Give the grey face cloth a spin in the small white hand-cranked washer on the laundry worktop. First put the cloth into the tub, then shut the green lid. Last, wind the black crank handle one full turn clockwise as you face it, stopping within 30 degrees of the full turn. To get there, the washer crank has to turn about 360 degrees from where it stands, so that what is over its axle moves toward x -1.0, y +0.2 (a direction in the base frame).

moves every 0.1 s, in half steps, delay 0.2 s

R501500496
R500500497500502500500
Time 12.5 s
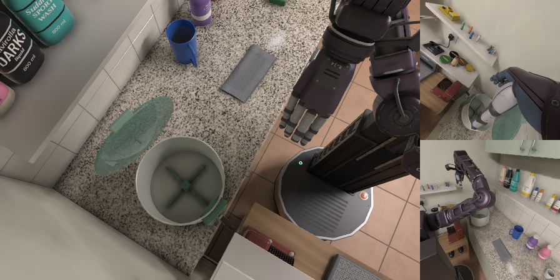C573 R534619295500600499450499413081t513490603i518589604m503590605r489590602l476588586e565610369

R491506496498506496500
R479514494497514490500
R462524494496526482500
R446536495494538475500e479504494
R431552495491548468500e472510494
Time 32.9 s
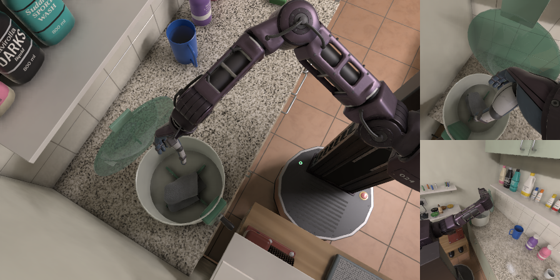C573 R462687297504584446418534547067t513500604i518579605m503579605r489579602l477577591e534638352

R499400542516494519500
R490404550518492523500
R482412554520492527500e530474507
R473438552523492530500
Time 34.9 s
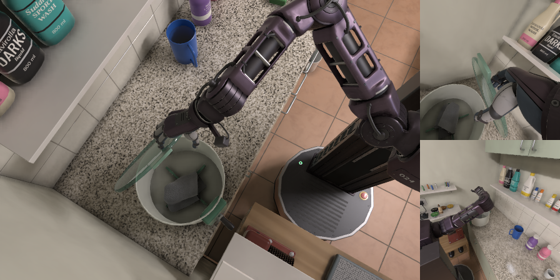C573 R472678297490597480401488492067t513500604i517579605m503579605r489579602l477577591e545631358

R558564453515462494500
R552572457514464495500
R547578460514464495500i500498500
R542582464515464494500
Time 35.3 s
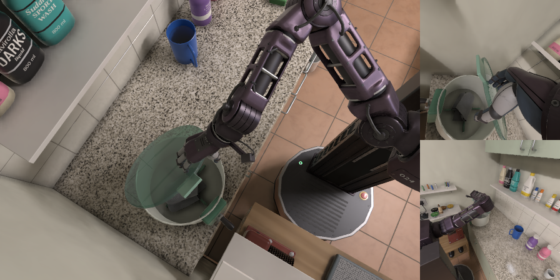C573 R483689289497599487405493468066t513500604i518578606m503579605r489579602l477578591e543633358

R536588469515464494500i500499500
R529592474515464496500
R523592480512466497500
R516586485510476497500i500501500
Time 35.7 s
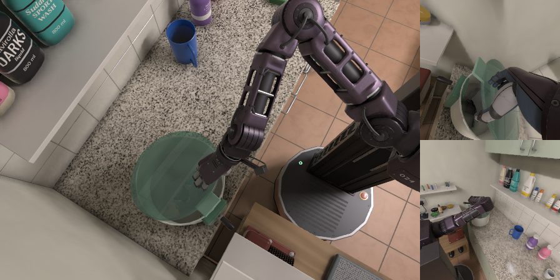C573 R492709282503600499418501442066t513500604i518577606m503579605r489579602l477578591e534640354

R511576488504488498500
R509562492
R506550495i500501500
R504544498
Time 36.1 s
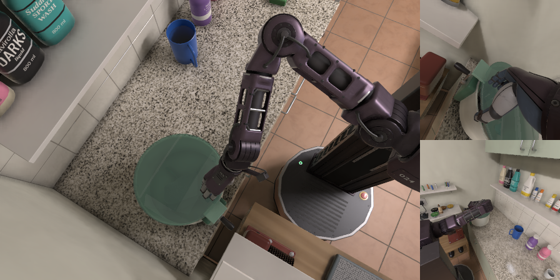C573 R494725280504600503426505433066t513500604i518577606m503579605r489579602l477578591e528649352

R501544498
R500536497m501499501
R501528498
R500504497i501501500m501499501
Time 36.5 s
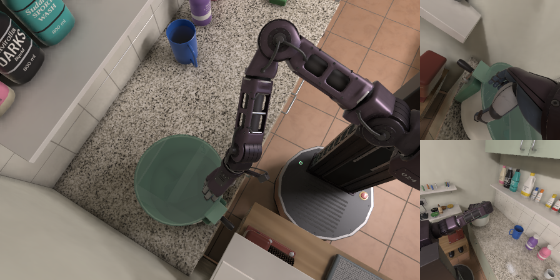C573 R494729280501600500426501433067t513500604i517578605m503579604r489579602l477578591e527652352

R500476497
R500454497
R506440499
R510458500
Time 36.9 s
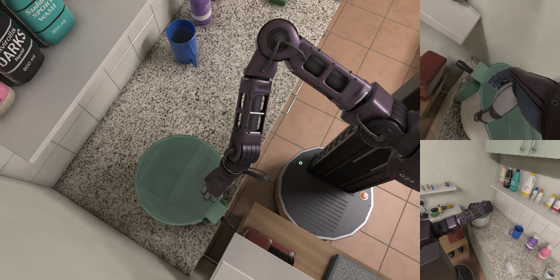C573 R494726279503600502426504433067t513500604i518579605m504579605r489579602l477578591e527651352

R506484499
R498498499
hold
R502500497502498501500t500507500i500494500m500494500r500494500l500495501
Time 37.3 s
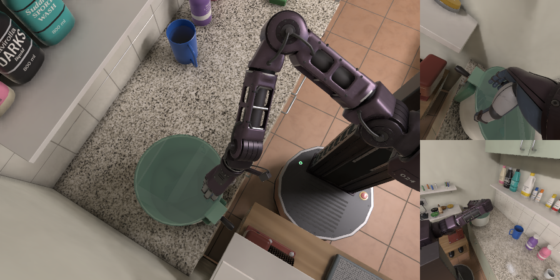C573 R495719280504600503426505433067t513500604i518579605m504578605r489579602l477578591e530646352

R518506499504488501500t500513500i500488500m500488500r500488500l500488501
R532514497507478500500t500513500i500488500m500488500r500488500l500488501
R541520496509468502500t500512500i500489500m500488500r500488500l500491499
R543524492509464502500t500511500i500488500m500488500r500488500l499492499
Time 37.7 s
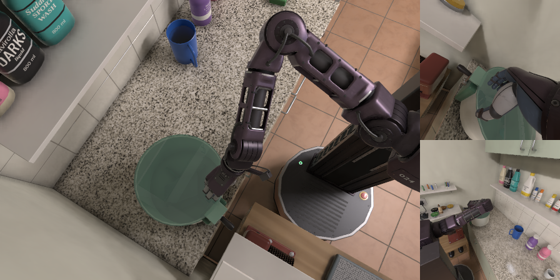C573 R496720280503600506429506429050t513508604i518571605m504570605r489571602l477569593e530646352

R542526491509462504500t500510500i500488500m500488500r500488500l500490500
R538528489508462506500t500509500i500487500m500487500r500488500l500489500
R534528488508462506500t500510500i500494500m500494500r500495500l500495500
R532530487507462508500t500504500i500494500m500495500r500495500l500496500
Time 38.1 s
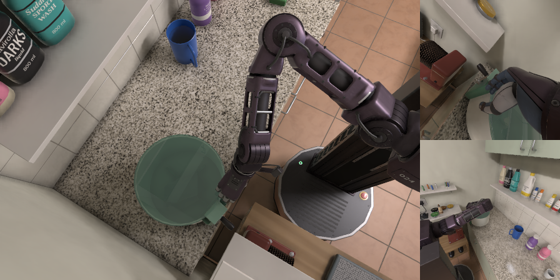C573 R504725279498599512450510414023t513521604i518557606m504556606r489557602l477558592e529646351

R530530483506462509500t500503500r500497500l500498500
R528532483506462509500t500502499i499497499m500498499
R524532481503462510500t501512496i499493497m500496498
R520534480502464511500t500504499i500498499m500499499
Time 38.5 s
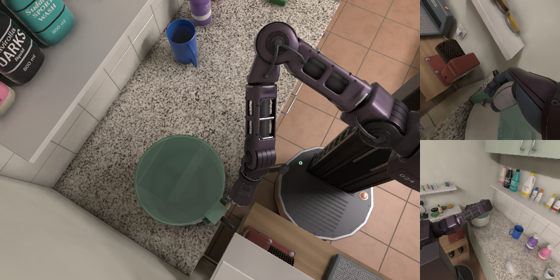C573 R510731276489598515474512404010t513527605i518550606m504550606r489550602l477552592e526650349

R517534478502464514500t501509497i500495498m500497499
R515536476501464516500t501513495i500493498m500496499
R512536474498464516500t502515493i499492497m500496498
R509538474498464516500t501508496i499495498m500499499
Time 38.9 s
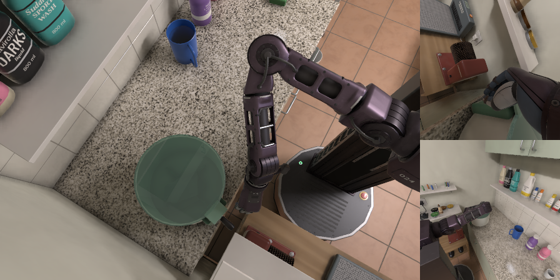C573 R514739272476596512499512401000t513535602i518545604m504547604r489550602l477552592e522657347

R506538472497466518500t500491504i500504502m500505502
R504538471496466519500i501504501
R500538470494468521500
R497540468493468522500
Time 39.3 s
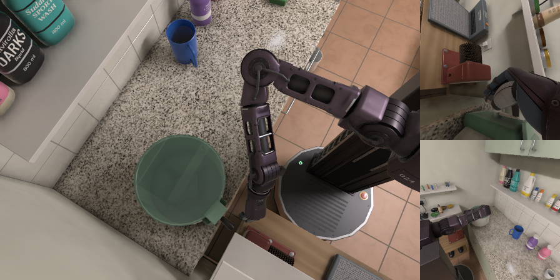C573 R514747266461592501526512404002t513533603i517548605m504548605r489550602l477552592e519670344

R495542466492470524500
R491540466491472526500
R489538464490474527500
R486538465488476529500
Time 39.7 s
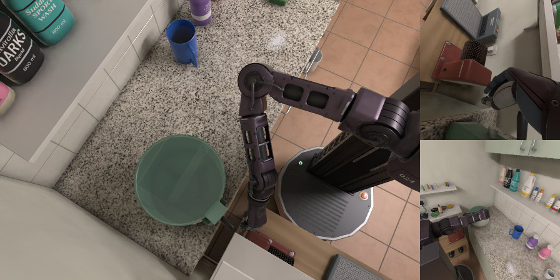C573 R513755259449585488542512410007t513530605i518549605m504549605r489550602l477552592e519680343

R484538465487480530500
R482534467486484532500
R482530467486488535500
R482526467485492536500
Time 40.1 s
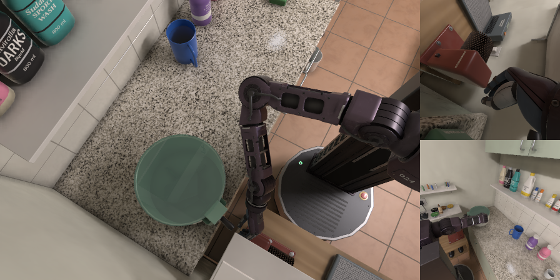C573 R509762252436571472553515417007t513530605i518549605m504549605r489550602l477552592e520692340

R483520470485498536500
R484516475487504538500
R486510479487508538500
R488504483488512536500e561582499
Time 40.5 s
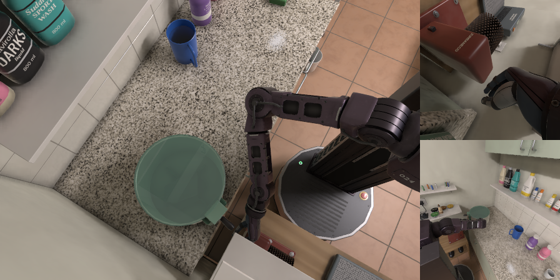C573 R505767245422550463552520417007t513530605i518549605m504549605r489550602l477552592e526707339

R490500487490516537500e566580495
R493496490491518536500
R496494492492520534500
R498492493493522532500
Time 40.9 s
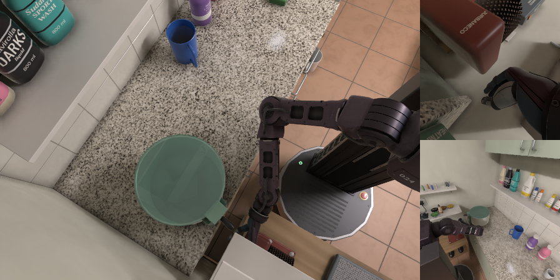C573 R501767242407522469536525410007t513530605i518549605m504549605r489550602l477552592e540726338

R499488494495524534500
R500486497496526532500
R501482498496526529500
R502482501497528528500
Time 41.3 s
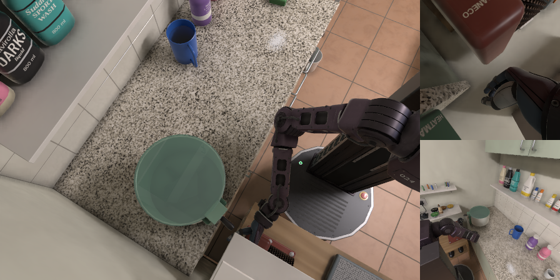C573 R500765242402502483517527405007t513530605i518549605m504549605r489550602l477552592e550735334

R503480502500528527500
R505478504500530527500
R505478506499530524500
R507478508499530522500
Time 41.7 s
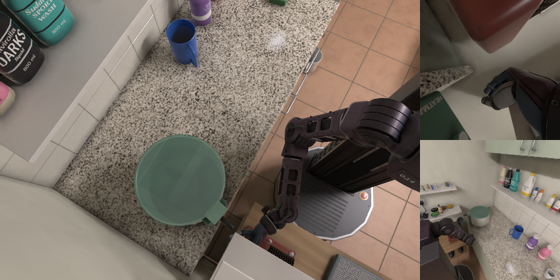C573 R500759243402479505489527404007t513530605i518549605m504549605r489550602l477552592e561743325

R505480506501528518500
R506482505501522516500
R506490502501512508500
hold
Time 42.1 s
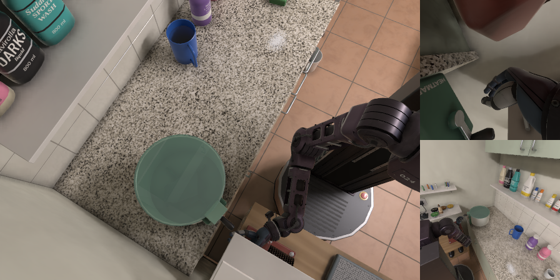C573 R501755245408468522469524408007t513530605i518549605m504549605r489550602l477552592e565746320

R500500500
hold
hold
hold
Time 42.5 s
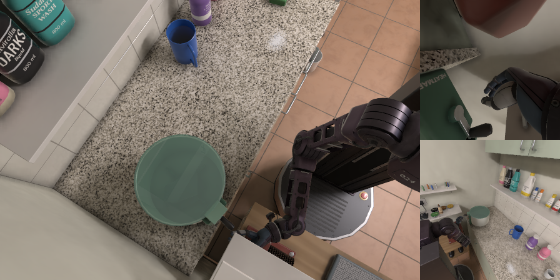C573 R501754246410466525466524409007t513530605i518549605m504549605r489550602l477552592e566746318

Rt514485499m500509499r500509500l500512500
Rt514473499m500509500r501512501l501514501
Rt513471499m500515504r501516503l501515500
Rt512480497m500516503r501516502l502515498
Rt513491497m500516502r500516501l501514497
